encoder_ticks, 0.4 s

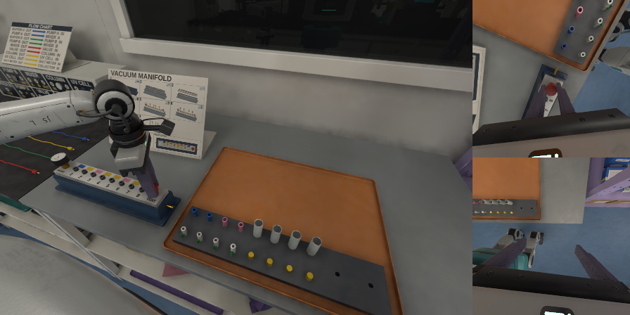R joints 4 133 27 109 -39 99 -148, 307 -316 405, 0 0 -100, 0 -100 0, 128. L joints 55 85 -57 119 -94 90 -17, 354 400 105, 0 0 -100, -78 -63 0, 26. Torso joints 358. Base. Head 27 42. Camera 145 38 534, 66 34 -67, 45 -89 0
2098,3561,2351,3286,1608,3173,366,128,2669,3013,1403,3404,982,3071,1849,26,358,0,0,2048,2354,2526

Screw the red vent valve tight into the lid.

2098,3561,2351,3286,1608,3173,366,128,2669,3013,1403,3404,981,3071,1839,38,358,0,0,2048,2356,2526
